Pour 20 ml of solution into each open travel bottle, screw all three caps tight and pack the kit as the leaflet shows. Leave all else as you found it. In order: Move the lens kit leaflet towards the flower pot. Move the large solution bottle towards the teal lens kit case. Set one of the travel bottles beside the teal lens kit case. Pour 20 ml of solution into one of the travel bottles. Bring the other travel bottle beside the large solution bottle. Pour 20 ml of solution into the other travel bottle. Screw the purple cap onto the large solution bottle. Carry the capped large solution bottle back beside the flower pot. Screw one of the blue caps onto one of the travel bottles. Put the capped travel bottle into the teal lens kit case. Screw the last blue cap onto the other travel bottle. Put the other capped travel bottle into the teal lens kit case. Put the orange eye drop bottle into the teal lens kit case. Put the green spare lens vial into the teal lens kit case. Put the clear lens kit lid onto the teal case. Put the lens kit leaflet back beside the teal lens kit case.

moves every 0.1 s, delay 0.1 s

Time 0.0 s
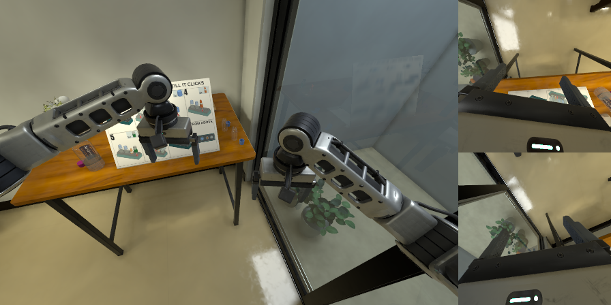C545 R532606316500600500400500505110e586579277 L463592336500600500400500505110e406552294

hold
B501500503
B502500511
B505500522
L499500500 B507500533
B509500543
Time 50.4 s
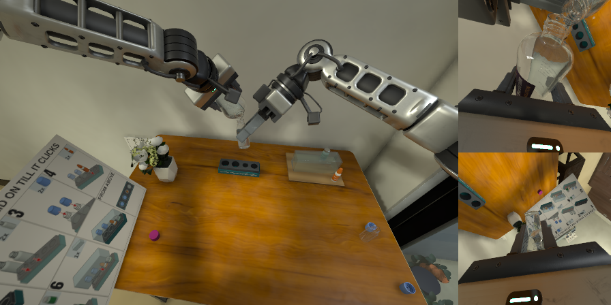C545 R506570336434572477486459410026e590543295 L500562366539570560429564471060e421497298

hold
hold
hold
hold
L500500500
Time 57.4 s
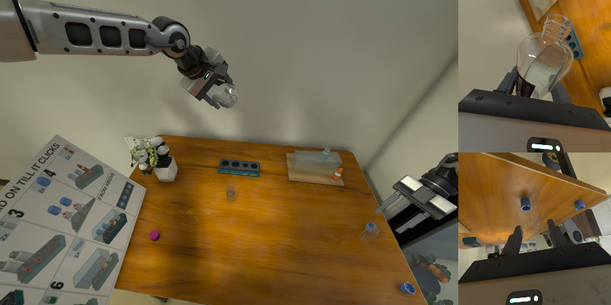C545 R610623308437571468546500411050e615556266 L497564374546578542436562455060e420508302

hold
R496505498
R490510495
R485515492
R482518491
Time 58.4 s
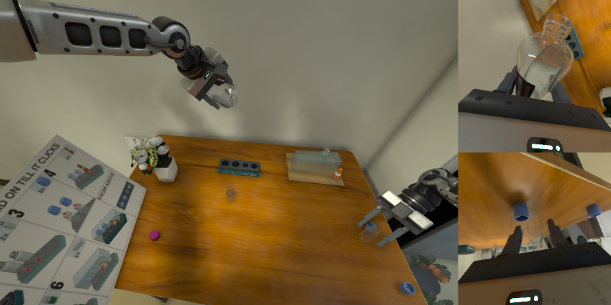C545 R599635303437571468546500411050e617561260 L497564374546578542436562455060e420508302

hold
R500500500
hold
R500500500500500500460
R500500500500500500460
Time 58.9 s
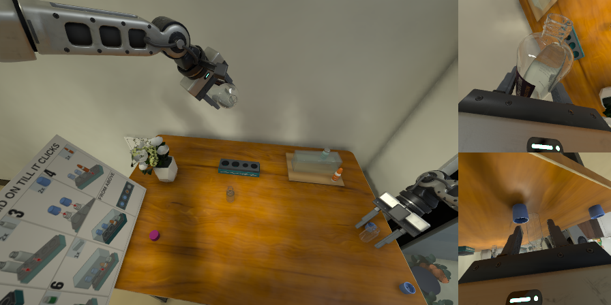C545 R599635302437571468546500411050e617561259 L497564374546578542436562455060e420508302

R500500500500500500460
R500500500500500500490
R500500500500500500490
R500500500500500500490
hold
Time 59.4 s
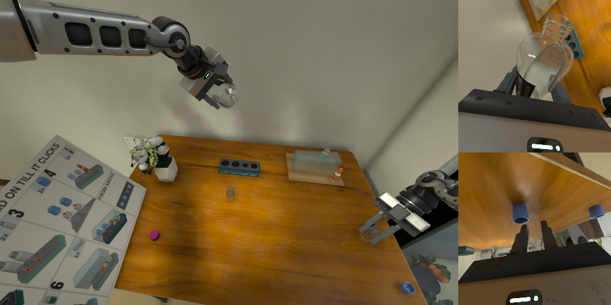C545 R599635302437571468546500411026e617561259 L497564374546578542436562455060e420508302

hold
hold
hold
R500492500 L505490498501499499500
R497482501 L510478497503499497500
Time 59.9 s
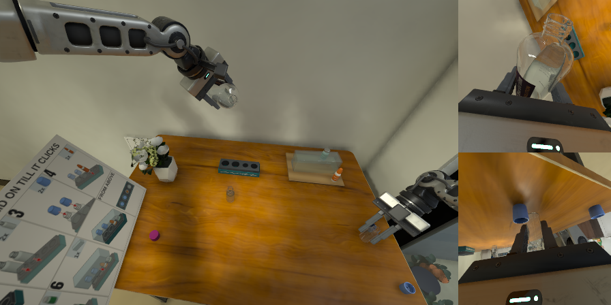C545 R599635302437571467546500411026e617560259 L497564374546578542436562455060e420507302

R487473506499503498500 L516466494506498495500
R474469512496507497500 L521463493508497494500e506474492
R465467516495510496500 L524477493509496494500e511475493
R461467518494510495500 L524497494509496494500
R462470517495510495500 L520515494507497494500
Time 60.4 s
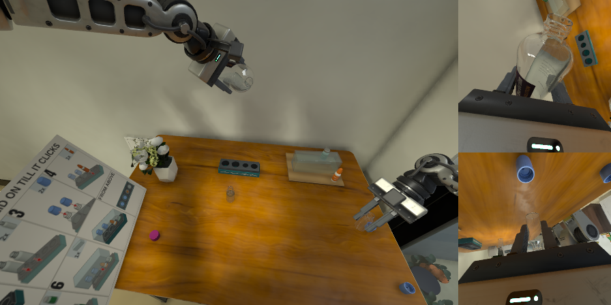C545 R587619308438573471535492407026e621554257 L507550371550567554445573461060e424496299

R466474515495509496500 L516525494505498495500
R467474514495509496500 L514527494504498496500e503522511
R463471517495510495500 L511521496504498497500e495532512
R459468518494511495500 L506512499503498497500e495524508
R458467518494511495500 L502505499
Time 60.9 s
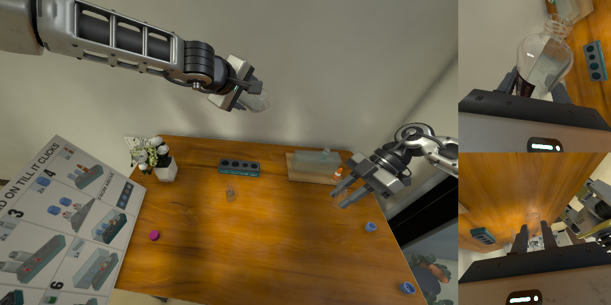C545 R566603317440576475517481403026e619551263 L515562368553558562452581466060e426505303

R458467518494511495500
R457467519494511495500
R457467519494511494500
R458468518494511494500
R459468518494511495500
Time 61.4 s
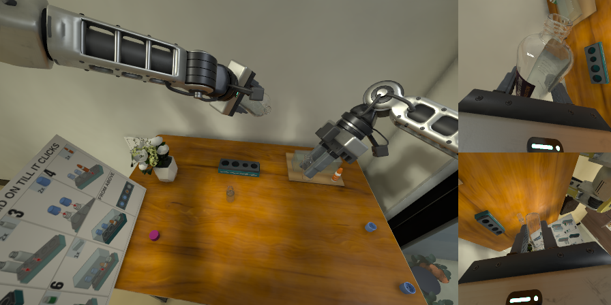C545 R543585327444580478494469405026e609547279 L516562368553557563453581466060e426506304

R461469517495511495500
R466473514495510496500
R476481510497507497500
R487489506498504498500
R495496503
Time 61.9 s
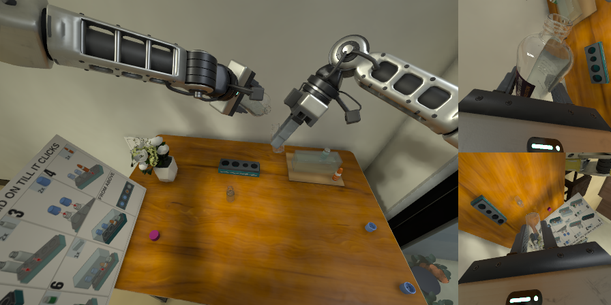C545 R526572334447582480476463410026e598541290 L516562368553557563453581466060e426506304

hold
hold
hold
hold
hold
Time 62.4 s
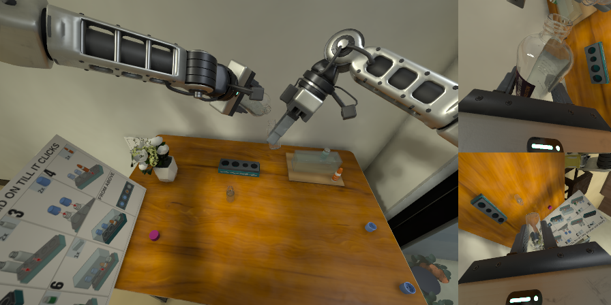C545 R525571334447582480475462411026e598541290 L516562368553557563453581466060e426505304

hold
L501499499502500501500
L502498497504500502500
L504497495506500503500
L504497494508500503500
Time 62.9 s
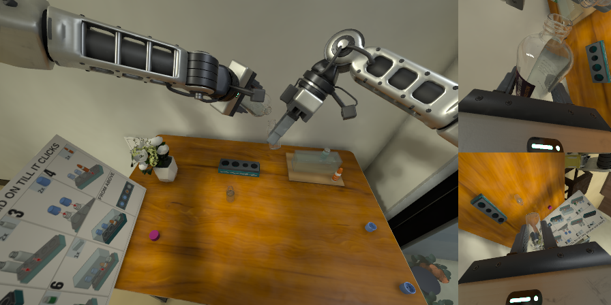C545 R525571334447582480475462411026e598541290 L516562367552556565451582469060e426506304

L504497495507500503500
L502497497505500502500
L501496498504500502500
L500495499504500502500
L501494500505500502500
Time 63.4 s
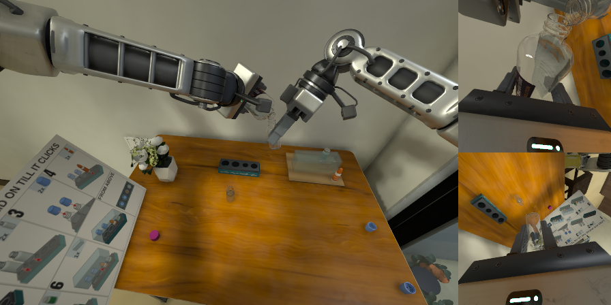C545 R525571334447582480475462411026e598541290 L518560365549551571447582478060e427507304

L500495500505500502500
hold
L499499500501500501500
hold
hold
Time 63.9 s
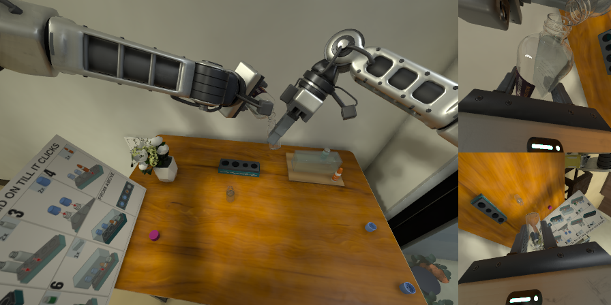C545 R525571334447582480475462411026e598541290 L518558365548548574444581483060e427507304

hold
hold
hold
L501499500
hold
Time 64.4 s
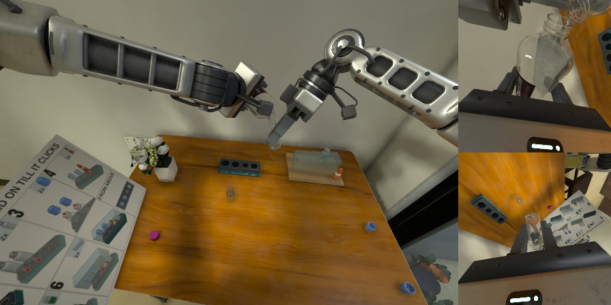C545 R525571334447582480475462411026e598541290 L518558365548548574444581483060e427507304

L500499500501500500500
hold
hold
hold
hold
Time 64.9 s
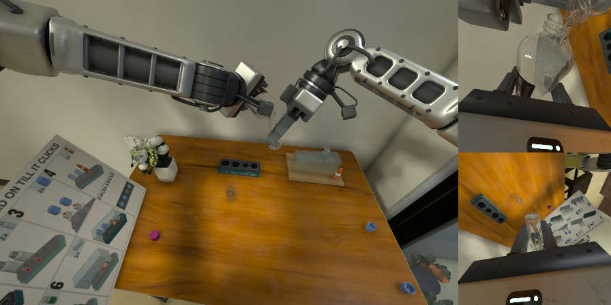C545 R525571334447582480475462411026e598541290 L518558365548547574444581484060e427507304

hold
hold
hold
hold
L500499500
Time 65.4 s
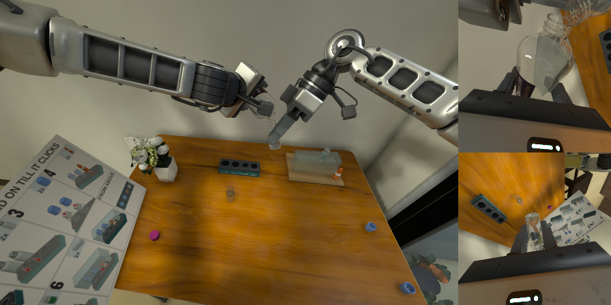C545 R525571334447582480475462411026e598541290 L518558365548547574444581484060e427507304

hold
hold
L500500500501500500500
hold
hold
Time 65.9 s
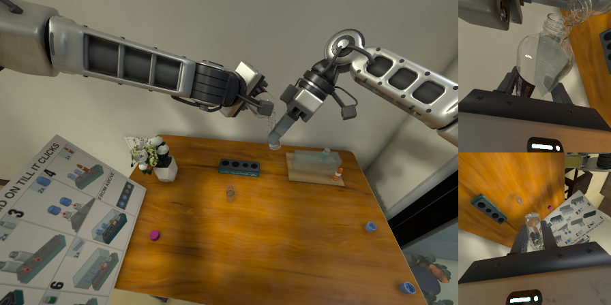C545 R525571334447582480475462411026e598541290 L518558365548547574444582484060e427508304

L500499500
hold
hold
L500499499500500501500
hold
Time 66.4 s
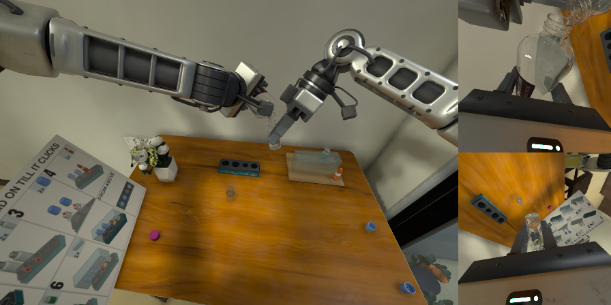C545 R525571334447582480475462411026e598541290 L518558366548547574444582485060e427508304

hold
hold
hold
hold
L500500500501500500500
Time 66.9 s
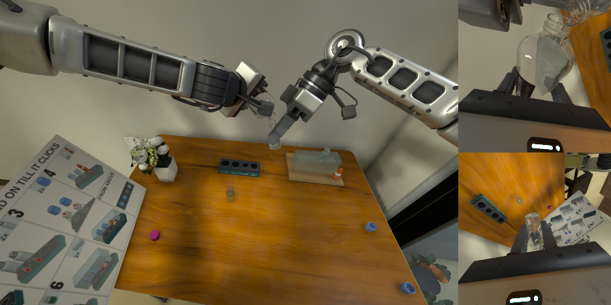C545 R525571334447582480475462411026e598541290 L518558365547547574444581485060e427507304

hold
hold
L500499500
hold
hold
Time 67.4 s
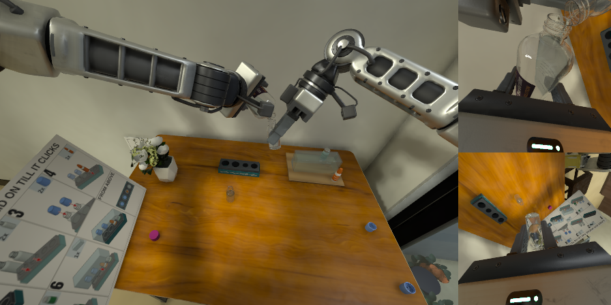C545 R525571334447582480475462411026e598541290 L518558365547547575444581485060e427507304

hold
hold
hold
hold
hold
